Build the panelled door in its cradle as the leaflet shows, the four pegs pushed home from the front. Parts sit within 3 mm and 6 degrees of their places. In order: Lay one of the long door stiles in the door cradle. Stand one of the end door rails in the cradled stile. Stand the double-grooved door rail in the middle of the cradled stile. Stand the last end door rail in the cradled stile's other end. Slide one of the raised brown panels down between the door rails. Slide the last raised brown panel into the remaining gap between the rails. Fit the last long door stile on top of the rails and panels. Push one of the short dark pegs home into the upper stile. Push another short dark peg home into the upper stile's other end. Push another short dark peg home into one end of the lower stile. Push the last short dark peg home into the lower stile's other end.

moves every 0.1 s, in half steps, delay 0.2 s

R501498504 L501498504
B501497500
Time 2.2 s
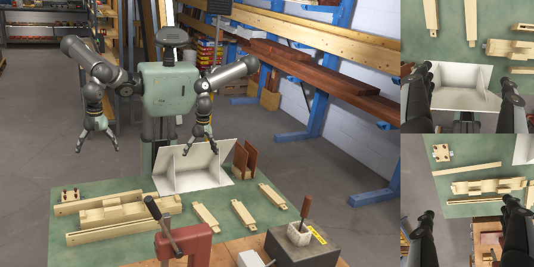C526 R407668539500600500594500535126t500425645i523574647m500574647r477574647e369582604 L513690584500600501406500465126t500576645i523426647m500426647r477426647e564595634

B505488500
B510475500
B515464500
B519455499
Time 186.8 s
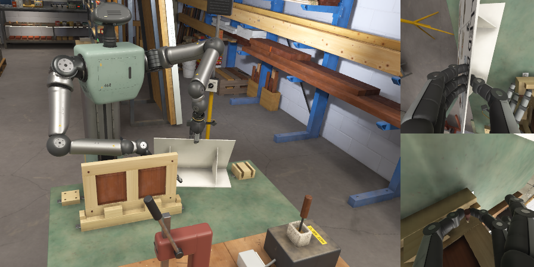C526 R475739577557576469582451529007t500487644i523577645m500511646r477577645e360678560 L507695623497595532507532406000t500509645i523493646m500493646r477493646e522583659

R498500498498494498500
R497498494496494499500
R498498492498496498500
R500500492
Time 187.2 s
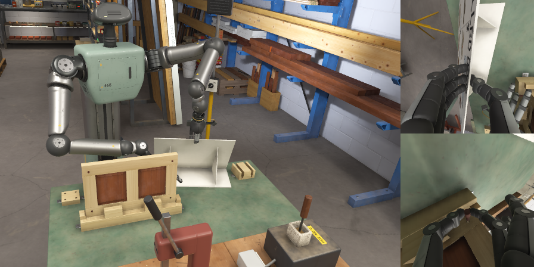C526 R475739576558576469581450531007t500487644i523577645m500511646r477577645e359678559 L507695623497595532507532405000t500509645i523493646m500493646r477493646e522583659

R500500492500498500500
R500500492
R502498489
R502498489
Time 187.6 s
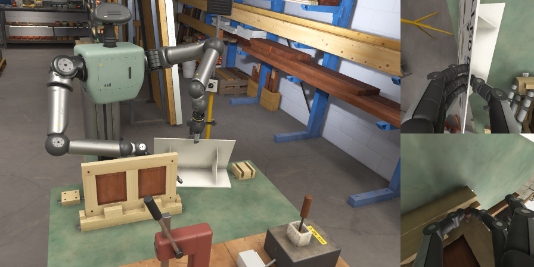C526 R475739574559575470580450533007t500487644i523577645m500511646r477577645e359677558 L507695623497595532507532406000t500509645i523493646m500493646r477493646e522583659

R504498487
R498498500
hold
L498498500
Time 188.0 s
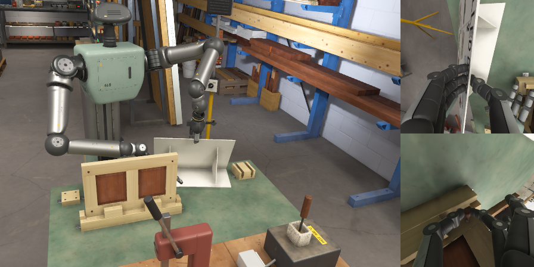C526 R476739573559575471580450533007t500487644i523577645m500511646r477577645e359677558 L507695623497595532507532405000t500509645i523493646m500493646r477493646e522583659

hold
hold
hold
R498498500
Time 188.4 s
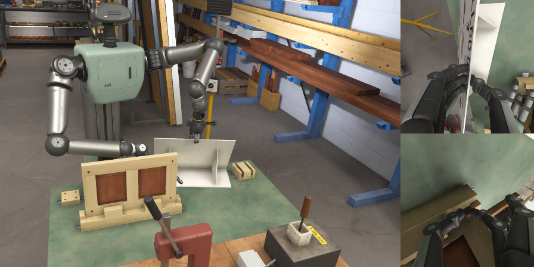C526 R476739573559575470580450533007t500487644i523577645m500511646r477577645e359677558 L507695623497595532507532406000t500509645i523493646m500493646r477493646e522583659

R500498498
hold
R500498498
hold
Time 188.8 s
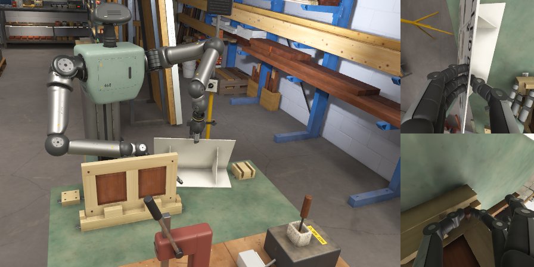C526 R476739573559575470580450533007t500487644i523577645m500511646r477577645e359677558 L507695623497595532507532405000t500509645i523493646m500493646r477493646e522583659

hold
R499498496t500511496m500482492
Rt500499500m500499500
Rm500501500
hold
R500500498t500500499m500500499
R497500505t500499500i500502499m500501500r500502499 Lt500478488i500512494m500512495
R492498514t500498500i500503499m500502500r500503499
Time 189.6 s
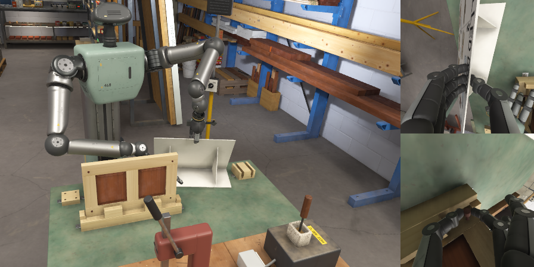C526 R476739573559575470580450533011t500485644i523577645m500514647r477577645e359677558 L507695623497595532507532405000t500508645i523493646m500493646r477493646e522583659

R488496523t500498500m500502500
R487496525r500502499
R488498523i500509495r500509495
R490500514i500513492r500513492
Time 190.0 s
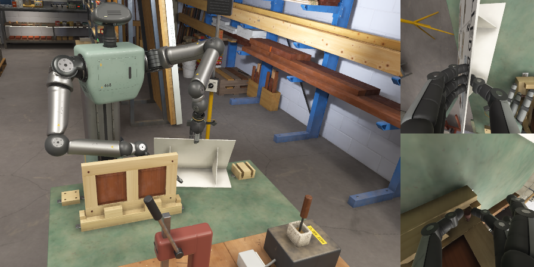C526 R475739574559575470580450533014t500484644i523579644m500515646r477580645e358677558 L507695623497595532507532406000t500509645i523493646m500493646r477493646e522583659

Ri500514492m500501500r500516489
Rt500499500i500511493r500513491
R498498502t500499501i500509494r500510493
Rt500500501i500507494m500499500r500506495
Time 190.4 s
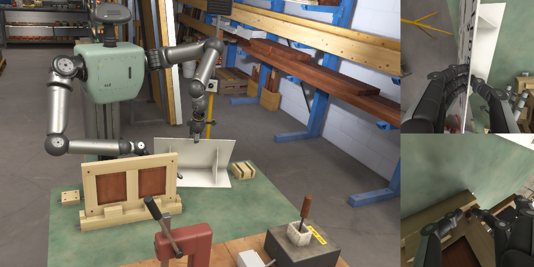C526 R474739578559575470580450533016t500483644i523592637m500516646r477592637e358677558 L507695623497595532507532405000t500509645i523493646m500493646r477493646e522583659

Rt500504500m500496500
Rt500505500
Rt500505500m500495500
Rt500504500m500495500
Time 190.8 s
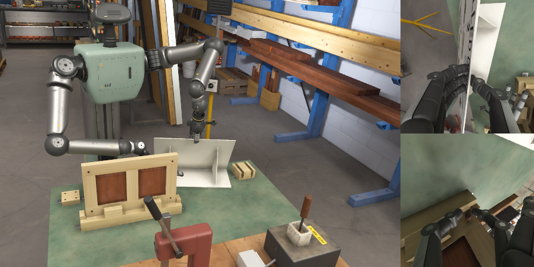C526 R474739578559575470580450533015t500483645i523601630m500516646r477600631e358677558 L507695623497595532507532405000t500509645i523493646m500493646r477493646e522583659

Rt500505500m500495500
Rt500505500m500495500
Rt500505500m500495500
R498498500t500505500m500495500
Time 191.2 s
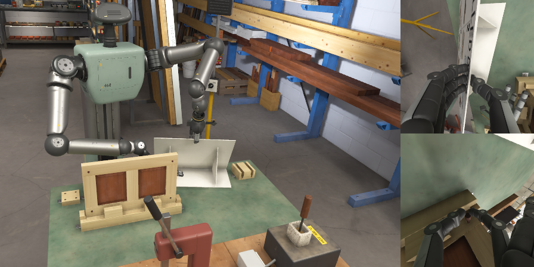C526 R474739578559575470580450533004t500488645i523602629m500510647r477600632e358677558 L507695623497595532507532405000t500509645i523493646m500493646r477493646e522583659

R501498494t500505498i500499501m500492497r500502498
R504496487t500514494i500496504m500479489r500499500
R505496483t500509496i500494505m500486493r500493506
R504498481t500503499i500494505m500495498r500493506
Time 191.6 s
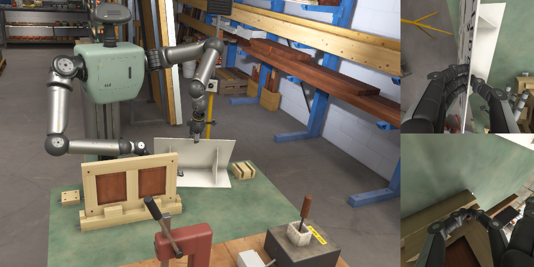C526 R474739578559575470580450533000t500492645i523602629m500507647r477600632e358677558 L507695623497595532507532405000t500509645i523493646m500493646r477493646e522583659

R505498475t500506497i500494505m500490495r500498502
R508498468t500515492i500494505m500477487
R510500466t500523487i500494504m500466477r500501499
R510498466t500522487i500497502m500466477r500499501
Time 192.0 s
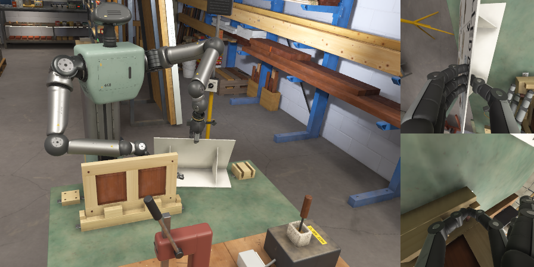C526 R475738575559575471580450533000t500493645i523596635m500506647r477592638e358678559 L507695623497595532507532405000t500509645i523494646m500493646r477493646e522583659

R508498466i500498502r500496503
R508498466i500495503r500495503
R506498468i500496502r500497502
Ri500499500
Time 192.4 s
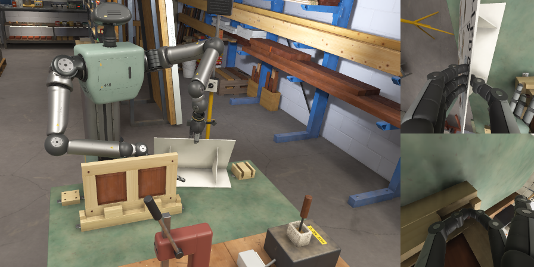C526 R477739570559575472580450534000t500494644i523591638m500505646r477592638e358678559 L507695623497595532507532405000t500509645i523494646m500493646r477493646e522583659

Rr500497501
Rr500498501
R505496473i500505497m500467479 L499502496
R497494484t500512492m500478486r500505497 L501500494500496500500
